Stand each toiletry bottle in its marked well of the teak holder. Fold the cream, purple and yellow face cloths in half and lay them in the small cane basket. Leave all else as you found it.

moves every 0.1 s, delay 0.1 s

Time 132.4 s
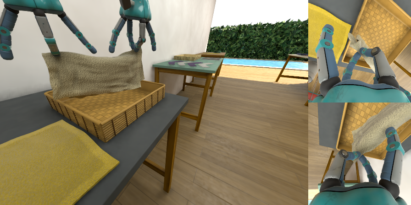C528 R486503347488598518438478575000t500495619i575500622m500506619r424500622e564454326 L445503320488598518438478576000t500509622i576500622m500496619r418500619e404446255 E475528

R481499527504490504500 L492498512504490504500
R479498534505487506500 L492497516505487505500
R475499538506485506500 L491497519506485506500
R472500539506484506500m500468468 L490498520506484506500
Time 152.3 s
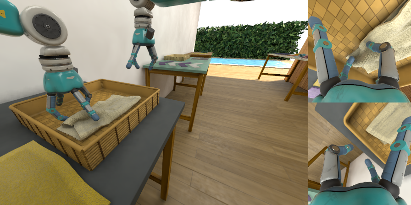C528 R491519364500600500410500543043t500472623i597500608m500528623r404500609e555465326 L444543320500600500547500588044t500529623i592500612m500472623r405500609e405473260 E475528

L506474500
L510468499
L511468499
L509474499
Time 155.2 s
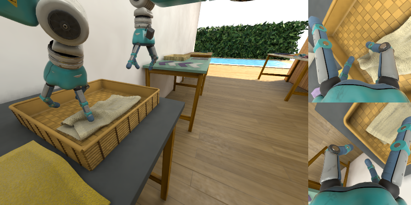C528 R491519364500600500410500543043t500472623i597500608m500528623r404500609e555465326 L440536322455586523546501589043t500528624i592500612m500472623r405500609e414462264 E475528

L501507499
hold
Lr499500499
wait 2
L505498497r498500498
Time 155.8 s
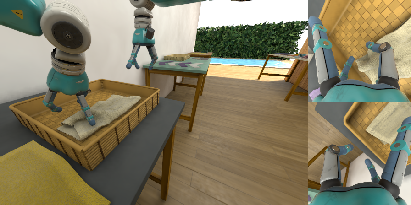C528 R491519364500600500410500543043t500472623i597500608m500528623r404500609e555465326 L440538322455587523546501589043t500528624i592500612m500472623r405500610e415464264 E475528

L509498495r498500497
L512499494r497500497
L512499493r496500496
L512497493r497500496
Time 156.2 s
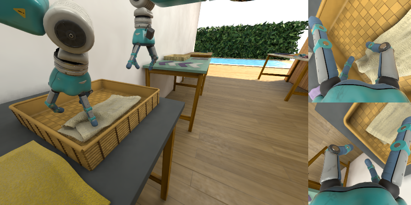C528 R491519364500600500410500543043t500472623i597500608m500528623r404500609e555465326 L444538320455587523546501589043t500528624i592500612m500472623r405500610e416464265 E475528

L510493494r496500495
L506483497r496500495
L503475499500500499500r497500497
L502476499498500496500
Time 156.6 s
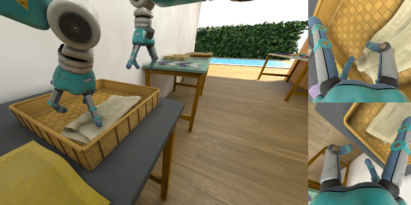C528 R491519364500600500410500543043t500472623i597500608m500528623r404500609e555465326 L447534318455587523547501589043t500528624i592500612m500472623r404500609e417460265 E475528

L503482498496500493500r498500498
L502486498495500489500
L503489498493500485500
L503492497492500484500r498500498
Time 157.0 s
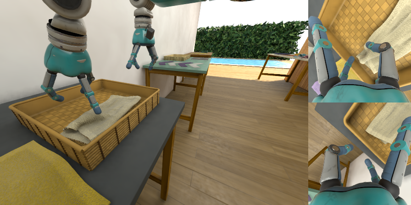C528 R491519364500600500410500543043t500472623i597500608m500528623r404500609e555465326 L448527317467593517547500588043t500528624i592500612m500472623r405500609e412458262 E475528

L504493497492500484500
L505493497492500485500
L504493498493500486500
L503494498494500489500
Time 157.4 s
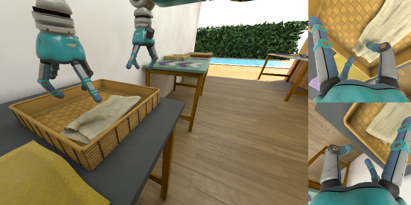C528 R491519364500600500410500543043t500472623i597500608m500528623r404500609e555465326 L451524316490599505547500588043t500528624i592500612m500472623r405500609e407461261 E475528

L502496498496500492500
hold
hold
L501498499500500500500
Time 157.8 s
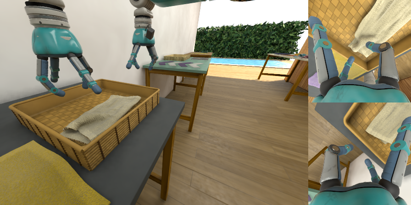C528 R491519364500600500410500543043t500472623i597500608m500528623r404500609e555465326 L452523316500600500547500588043t500528624i592500612m500472623r405500609e406462260 E475528

hold
hold
L498500499502500503500
L496502499503500507500
L494503499505500510500
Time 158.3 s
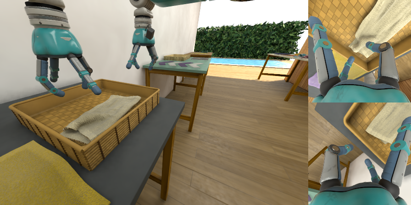C528 R491519364500600500410500543043t500472623i597500608m500528623r404500609e555465326 L451524316495600502547500588043t500528624i592500612m500472623r405500609e406461260 E475528

L494503499506500511500
L492504499506500512500
L492504499506500512500
L493504500506500512500
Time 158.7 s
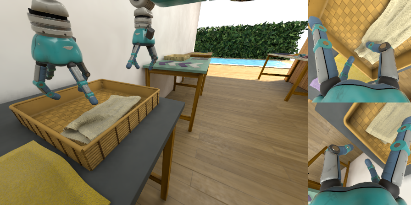C528 R491519364500600500410500543043t500472623i597500608m500528623r404500609e555465326 L447526316478597511547500588043t500528624i592500612m500472623r405500609e408459261 E475528

L493504500506500512500
L494505499506500512500
L494505499506500512500
L494506499505500510500
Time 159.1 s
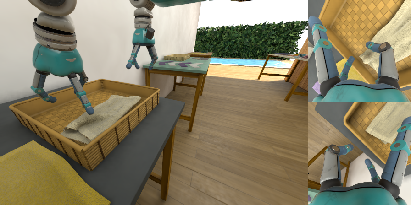C528 R491519364500600500410500543043t500472623i597500608m500528623r404500609e555465326 L444529316461590520547501588043t500528624i592500612m500472623r405500609e411458262 E475528

L495508499504500507500e507499503
L496513499e505504503
L497515500
L493513502
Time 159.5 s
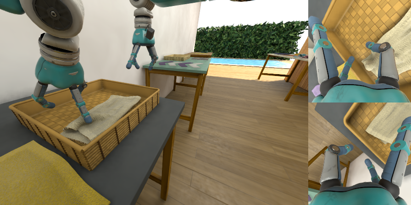C528 R491519364500600500410500543043t500472623i597500608m500528623r404500609e555465327 L441534317456587523547501588043t500528624i592500612m500472623r405500609e413459263 E475528

L489508503
L486503504
L485500505
L484499505
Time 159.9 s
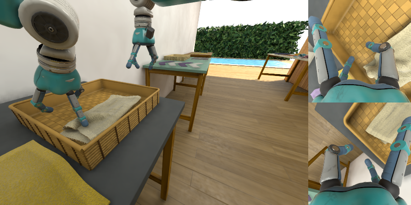C528 R491519364500600500410500543043t500472623i597500608m500528623r404500609e555465327 L436537319456587523547500589043t500528624i592500612m500472623r405500609e410461262 E475528

L484499505
L484499505
L484499505
L484498505
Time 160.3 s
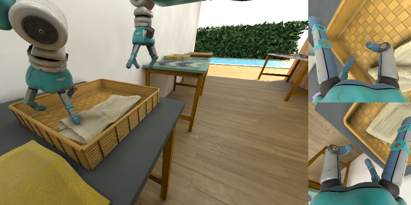C528 R491519364500600500410500543043t500472623i597500608m500528623r404500609e555465326 L429537321456587523547501588043t500528624i592500612m500472623r405500609e407461261 E475528

L485495505
L490485503
L497476501
L503475499499498498500
